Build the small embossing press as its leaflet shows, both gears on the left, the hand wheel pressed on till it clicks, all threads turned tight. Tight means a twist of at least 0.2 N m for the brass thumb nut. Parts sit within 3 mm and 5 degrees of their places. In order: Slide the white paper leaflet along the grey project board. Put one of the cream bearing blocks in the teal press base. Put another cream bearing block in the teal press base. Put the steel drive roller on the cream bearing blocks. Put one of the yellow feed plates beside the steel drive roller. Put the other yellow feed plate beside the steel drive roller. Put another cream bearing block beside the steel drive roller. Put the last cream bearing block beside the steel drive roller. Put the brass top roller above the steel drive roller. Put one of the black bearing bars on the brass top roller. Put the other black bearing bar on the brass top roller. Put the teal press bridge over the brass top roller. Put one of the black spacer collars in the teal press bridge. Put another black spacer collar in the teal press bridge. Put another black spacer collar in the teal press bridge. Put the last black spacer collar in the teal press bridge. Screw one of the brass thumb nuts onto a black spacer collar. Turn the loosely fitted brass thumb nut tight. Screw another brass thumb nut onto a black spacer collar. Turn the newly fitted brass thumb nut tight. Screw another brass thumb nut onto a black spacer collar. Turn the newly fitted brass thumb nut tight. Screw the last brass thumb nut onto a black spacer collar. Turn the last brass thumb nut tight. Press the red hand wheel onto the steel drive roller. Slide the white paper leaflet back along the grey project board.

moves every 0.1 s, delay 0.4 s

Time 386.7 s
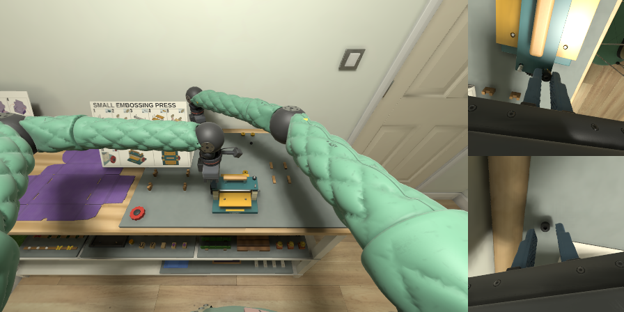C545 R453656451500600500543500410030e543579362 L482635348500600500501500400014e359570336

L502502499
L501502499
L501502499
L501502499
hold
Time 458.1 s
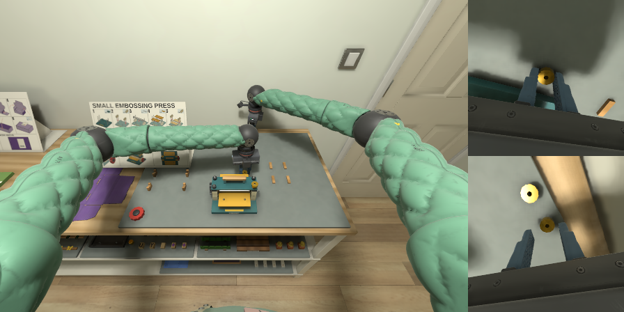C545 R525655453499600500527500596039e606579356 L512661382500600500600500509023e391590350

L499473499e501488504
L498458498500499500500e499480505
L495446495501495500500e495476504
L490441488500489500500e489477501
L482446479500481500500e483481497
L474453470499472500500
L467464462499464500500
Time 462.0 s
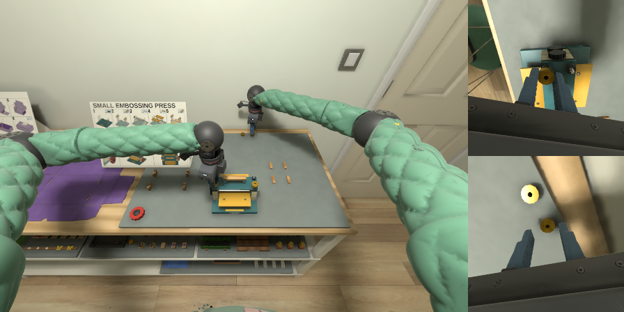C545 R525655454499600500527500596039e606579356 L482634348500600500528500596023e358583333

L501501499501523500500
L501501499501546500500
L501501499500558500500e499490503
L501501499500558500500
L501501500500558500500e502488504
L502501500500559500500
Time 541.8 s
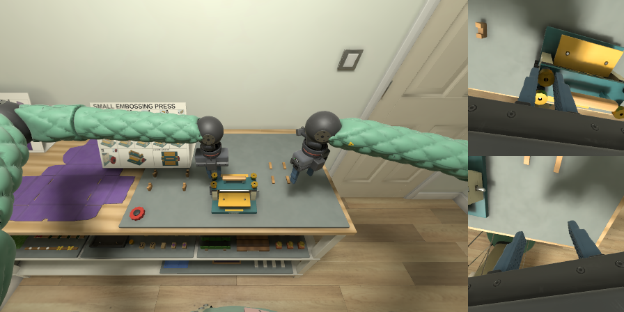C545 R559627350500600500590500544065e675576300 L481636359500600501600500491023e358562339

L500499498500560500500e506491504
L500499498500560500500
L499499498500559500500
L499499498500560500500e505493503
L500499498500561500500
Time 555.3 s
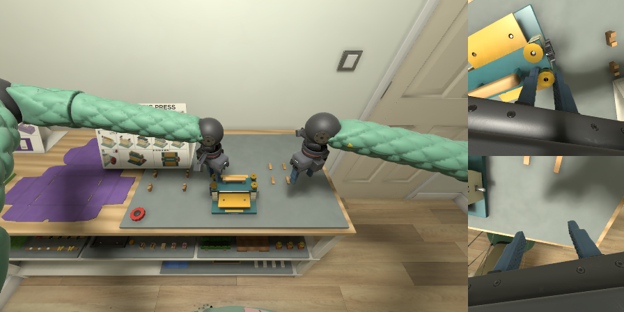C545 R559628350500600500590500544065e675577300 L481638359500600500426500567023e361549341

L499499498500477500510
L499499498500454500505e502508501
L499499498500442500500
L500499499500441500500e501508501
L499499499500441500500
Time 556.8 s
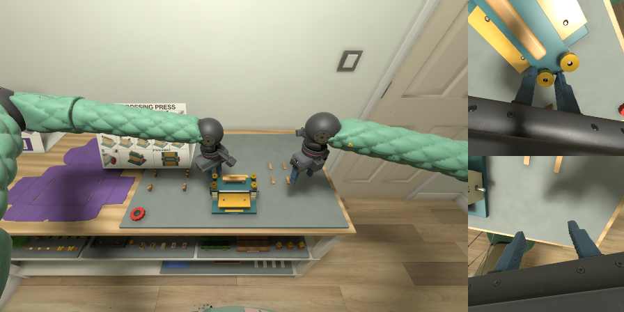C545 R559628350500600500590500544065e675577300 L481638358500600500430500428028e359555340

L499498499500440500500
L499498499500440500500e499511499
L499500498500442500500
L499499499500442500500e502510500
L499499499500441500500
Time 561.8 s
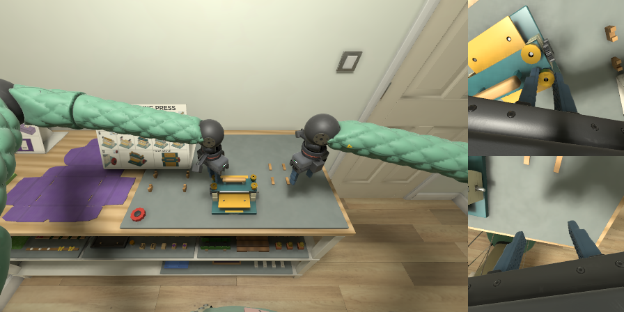C545 R559629350500600500590500544065e675577300 L481639359500600500424500565022e361550341

hold
hold
L499499499500502500500
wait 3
Re498496505
Re500486506
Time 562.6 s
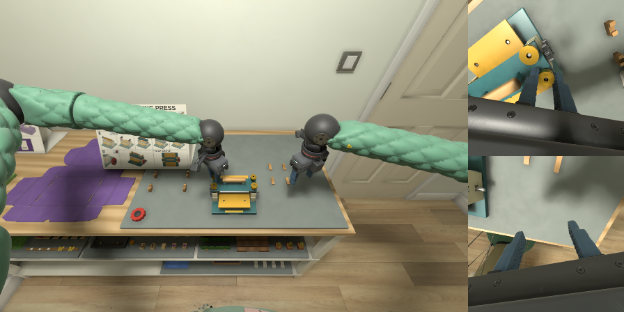C545 R559629350500600500590500544065e675577300 L481639359500600500429500570022e361550341

Re499481507
Re500479506
Re498480507
Re499481506
Re499480506
Re498482506
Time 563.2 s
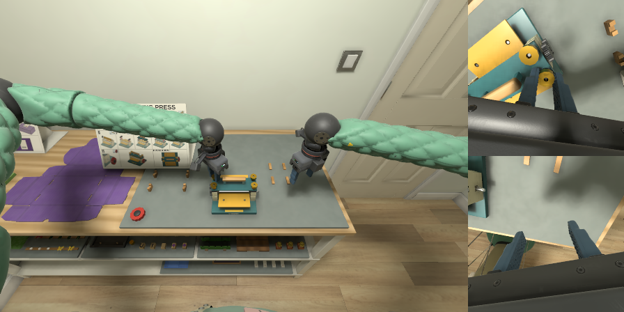C545 R559628350500600500590500545065e675571301 L481638359500600500429500571022e361549341

Re497481507
Re497480507 Le503500502
Re497479507
Re497480507
Re495480507
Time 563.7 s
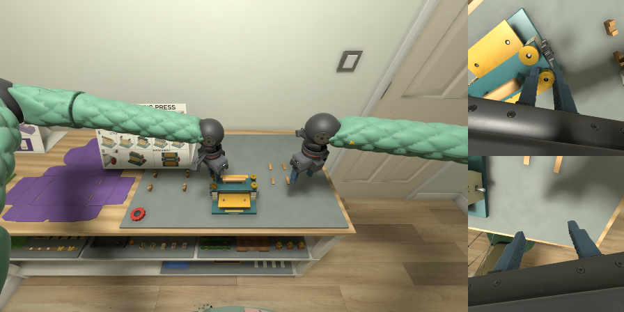C545 R560629350500600500590500544065e676561303 L481639359500600500429500571022e361549341

Re494478508
Re495479507
Re494480507
Re494478507
Re491477509
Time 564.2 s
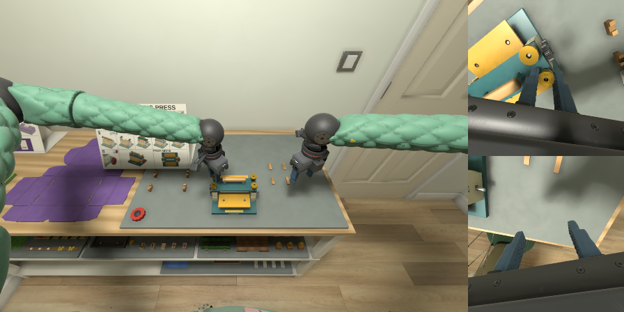C545 R559629350500600500590500544065e675551305 L481639359500600500429500571022e361549341

Re492477508
Re491477508
Re492481507
hold
hold
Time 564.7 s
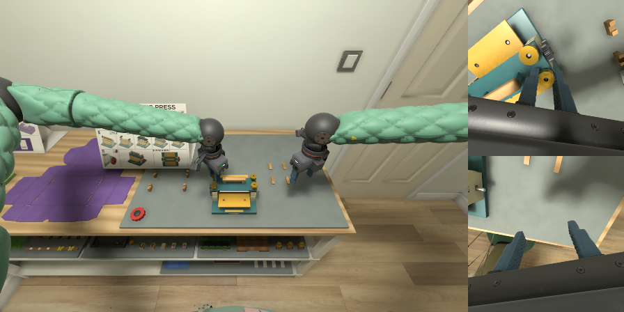C545 R560628350500600500590500544065e673538307 L481638359500600500429500571022e361549341

hold
L499500499501501500510
L499500499501501500507
hold
hold
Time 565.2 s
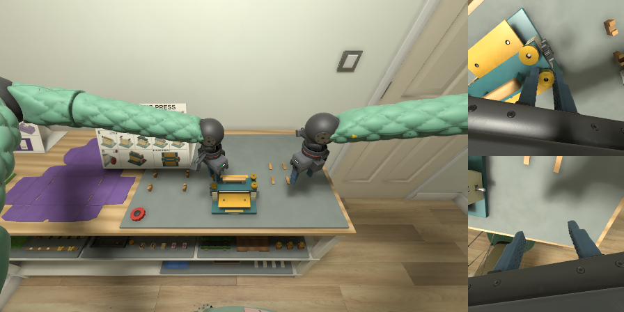C545 R560628350500600500590500544065e671531308 L481638359500600500429500571022e361549341

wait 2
R498495499
R496486498
R488482498502500501500 L499494499
R472486496504500502500e483491520 L499485499
R455494495506500502500e472492536 L498472499500499500500
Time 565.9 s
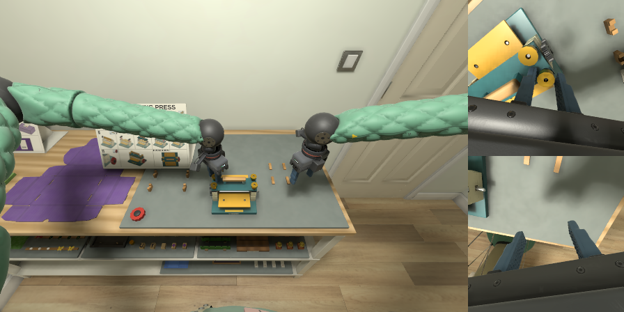C545 R560628350500600500590500544065e671531308 L481639359500600501430499572029e361549341

R441499494507500503500e460495548 L497456501500498500500
R436503493508500504500e456500550 L492446505500495500500
R434504492509500505500e449502551 L486440512501490501500
R433504492509500505500e444504551 L476445519502482503500
R432503493509500505500e440507550 L466453529503475505500
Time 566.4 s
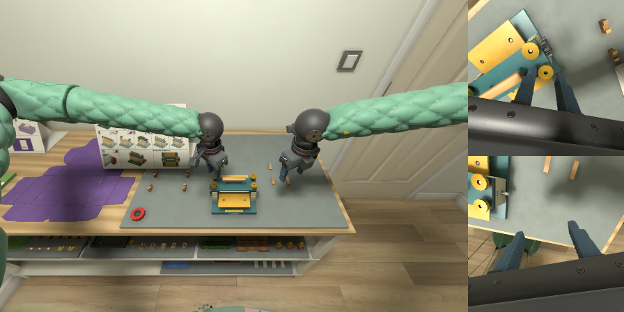C545 R546623349497600506590500544065e665527315 L481631359499600500429499571029e360546341

R432503493509500505500e439510546 L458466535503469506500
R434504493509500505500e436512542 L453476540503465507500
R434504493509500504500e433514539 L451483541503464508500
R434503494509500504500e431515535 L451485541502463509500
R434504493509500505500e431518530 L451487540500462509500
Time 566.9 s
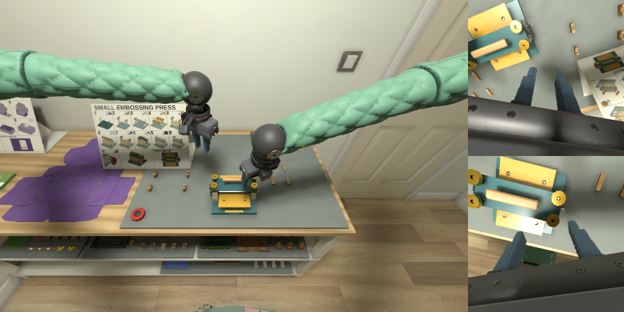C545 R513626346490597521590500544065e639527340 L470605369494600503412494548029e354531334

R437502493509500505500e433518524 L453486539499463509500
R435502492509499505500e431518521 L452486540498463509500
R437503493509499505500e433516516 L454486539497464509500
R436503493509500505500e431517512 L454485539496463508500
R436502493509500505500e430517507 L455486538496463507500
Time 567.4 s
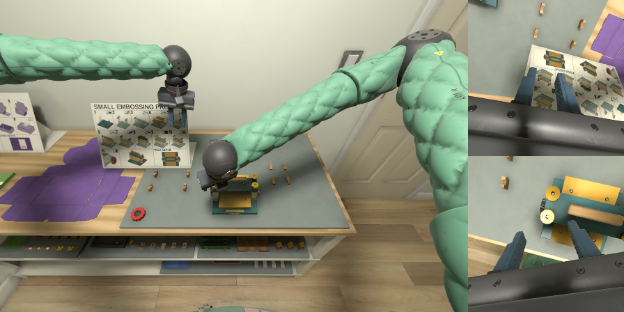C545 R480628342483592535590500544065e604532358 L445597390480598496403480484029e349525327

R436502493509500505500e434516504 L455487538495463507500
R435502493509500505500e433517500 L455485539494463506500
R437503493509500504500e436516497 L458487537493464505500
R436505492509500504500e434517493 L459486538492464504500e526503521
R441509493509500504500e441519491 L463493534493467503500e530500524
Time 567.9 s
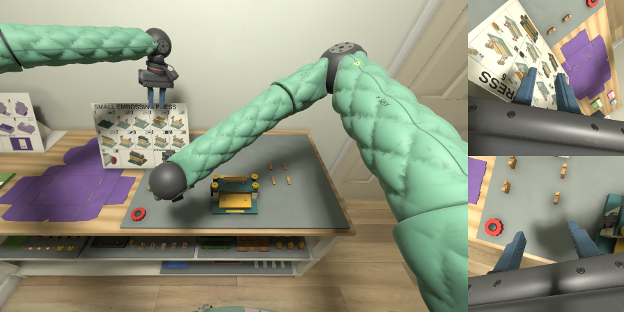C545 R446630339476584549590500544065e568540366 L421591410477594474436466431029e351523327

R452520495507500504500e451524490 L470505528495473502500e527508523
R466531496506500503500e463528491 L481517519497482501521e522519522
R480538498e476531493 L492523509499491501500e515522517
R492539499502499501500e487530495 L499519502e511518513
R499532500e494523497 L502509498
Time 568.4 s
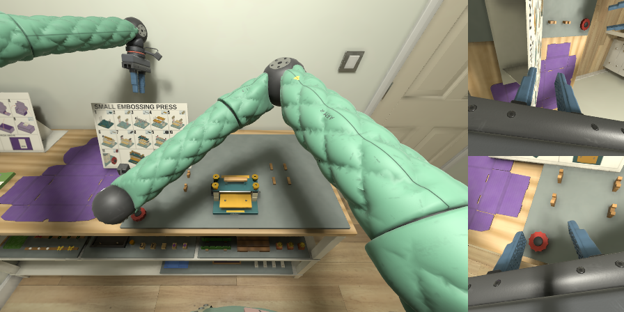C545 R415634335471574560590500544065e534547363 L400586429495588452489452413029e360522334

R502522499
R502509499 L502498498500500500500
hold
L501499499
hold
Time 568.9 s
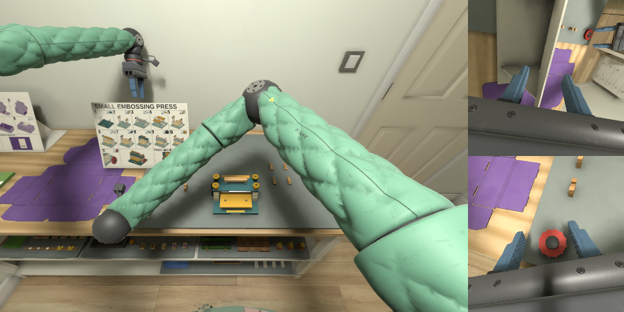C545 R407652334469571563589500545065e521559359 L396594433500587450500450413050e363526337

hold
hold
R502498499 L503497498
L504497498
hold
hold
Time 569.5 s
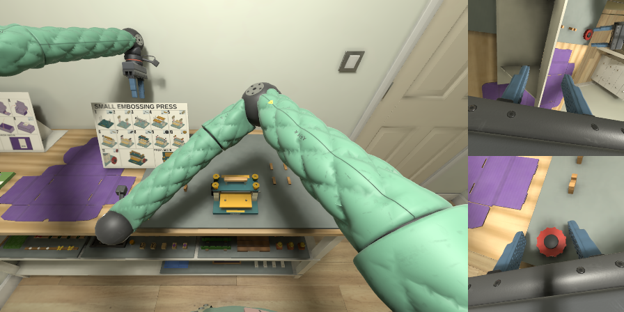C545 R407653334468571563589500545065e521561359 L396594433500587450500450413050e363526338

hold
R502507498
R503515498
R503520498
R502518499
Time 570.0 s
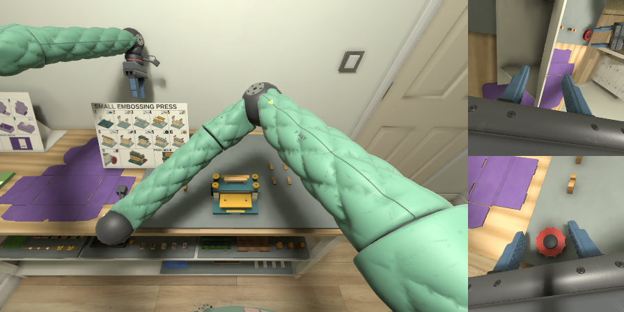C545 R407653334468571563589500545065e521561359 L397594433500587450500450413050e363526338

R501512498
R501504499500500500471e499504499
Re500500500
R501499499
hold
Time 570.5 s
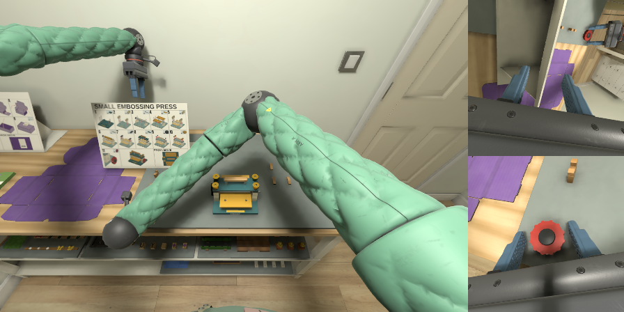C545 R408662334468571563589500545065e521566359 L397594433500587450500450413050e363526338

R501498499
R501489499 L501498499
R502477499500501500500
R508460500498503499500e510478505
R517449501496507498500e517473507
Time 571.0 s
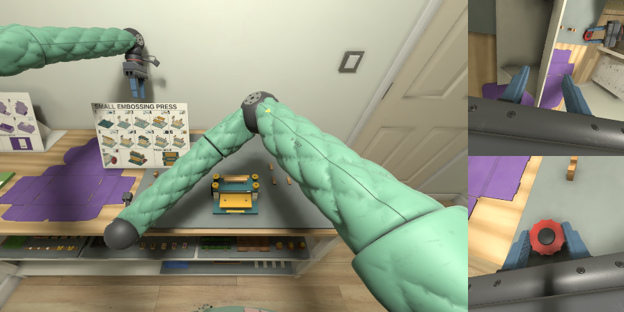C545 R408662334468571563589500545048e520567359 L397594433500587450500450413050e363526338

R534450503490514497500e532478510
R551459505485521495500e545488512
R564470508480526495500e557500512
R568480507478528496500e564511510
R569484506477530498500e570518507
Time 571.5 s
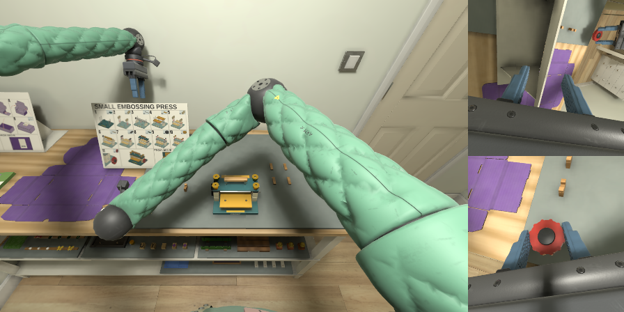C545 R412646334474574562592500539048e524559361 L397594433500587450500450413050e364527338

R569484505476531500500e576521503
R568483505477530503500
R566483504478529506500
R565483504478530508500
R563483505479530510500
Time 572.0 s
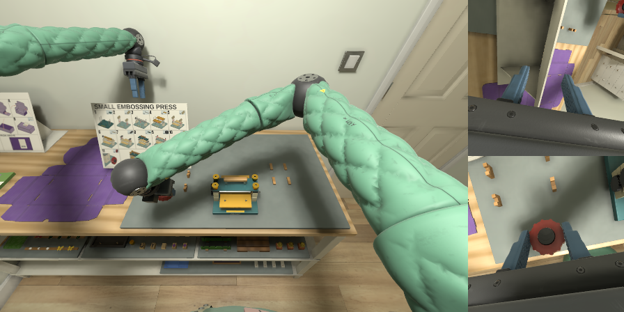C545 R444633338502593536600501493048e553558366 L396594433500587450500450413050e363526338

R561483506481529511500e593522470
R560482507482528513500e594520462
R558481507484528515500e591516455
R556482508485528517500
R553482508488527517500
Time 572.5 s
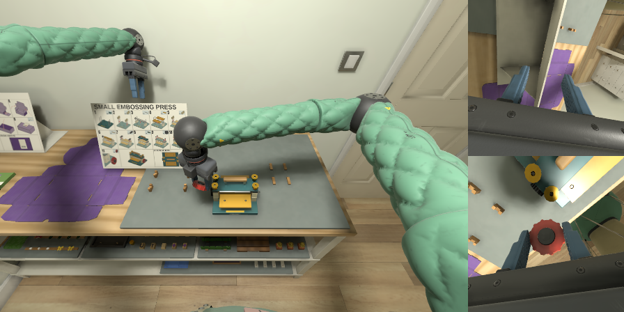C545 R476625341497600498583501444048e597569361 L396594433500587450500450413050e362526337

R552483509490526518500
R551487510492525518500
R552494511493525519500
R550503511495524519500e557507425
R541516510497520516500e543506436
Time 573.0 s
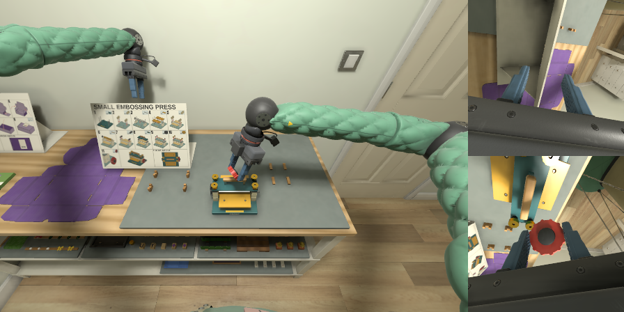C545 R503616346465592482547501412048e642576337 L395594433500587450500450413050e361527337

R531529508499515512500
R518539505500510507500
R511545503500506504500
R504547500
R501547499
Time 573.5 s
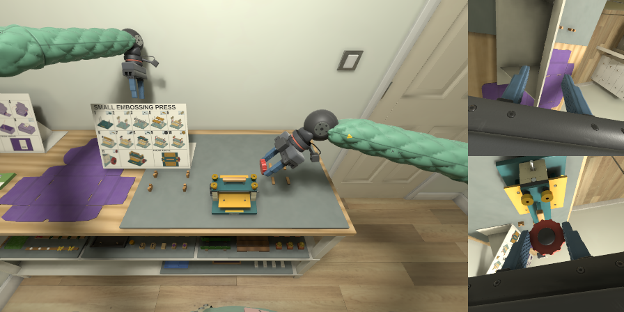C545 R526617352434574494508500400048e674579301 L395594433500587450500450413050e361527338

R499546498
R500545499500501500500e493517503
R500537499
R500527499
R499513498
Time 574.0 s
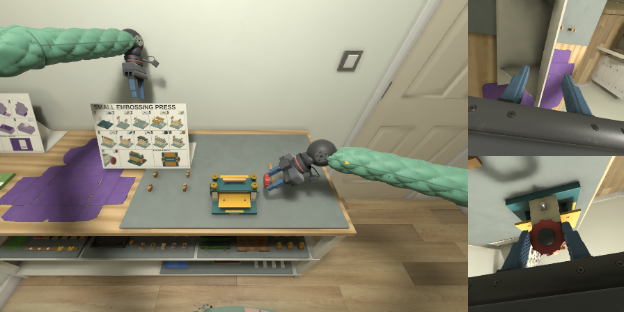C545 R531641353429571499501500400048e678587290 L395594433500587450500450413050e362527338

R500504499
hold
hold
hold
hold
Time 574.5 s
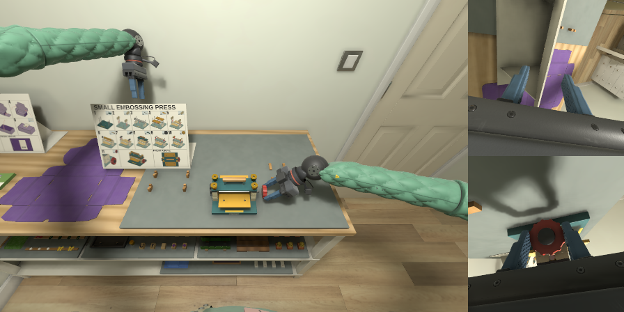C545 R531656353429571499500500400048e676593290 L395594433500587450500450413050e361527338

R499498499
R498499499
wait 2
R500498499
hold
R498499499
R496500500
R495500500
R494499499
R494499499501500500500
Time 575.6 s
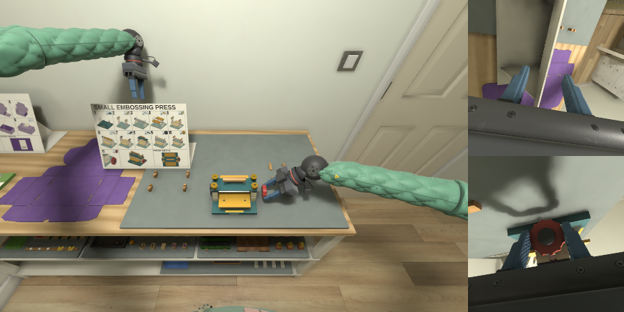C545 R531656354429571500500500400048e676593290 L395594433500587450500450413050e361527338

R494499499
R494499499
R493498499
R491498499
R499498499500500500500
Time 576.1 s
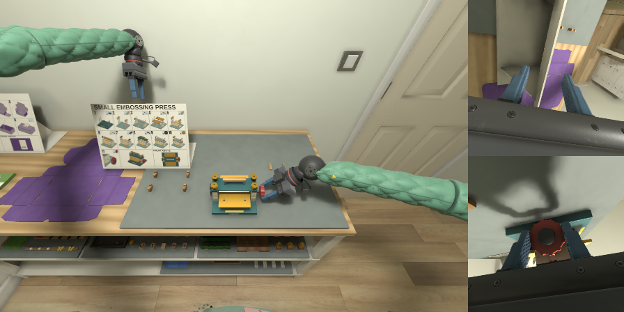C545 R528656354429571500500500400048e675594291 L395594433500587450500450413050e362527338

hold
hold
hold
hold
hold
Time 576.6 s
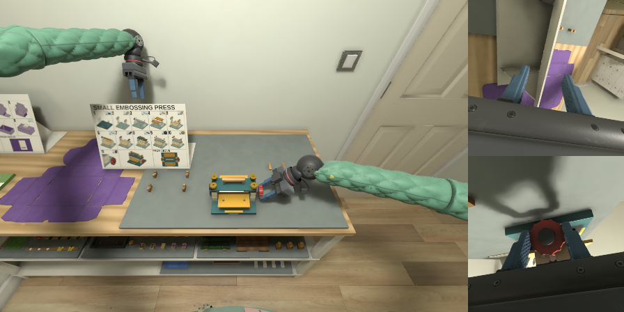C545 R527656354430571500500500400048e673595292 L395594433500587450500450413050e361527338

hold
R498499499500500501500
R497499498
hold
hold
